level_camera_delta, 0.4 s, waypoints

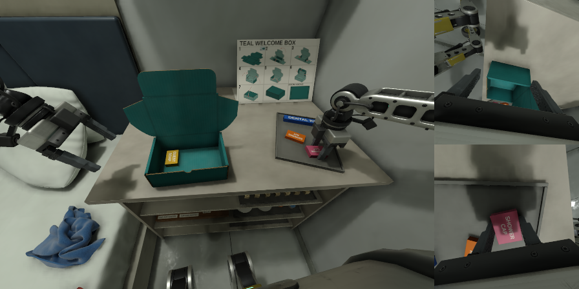R 368 395 352, 11 99 -1, -4 0 -100, 47. L -300 282 254, 50 87 7, -14 0 99, 100. Base. Head -11 46. Camera 415, 0 72 70, 100 0 0

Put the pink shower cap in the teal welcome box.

R488447499500494500498 L500500500 B500500500 E500500
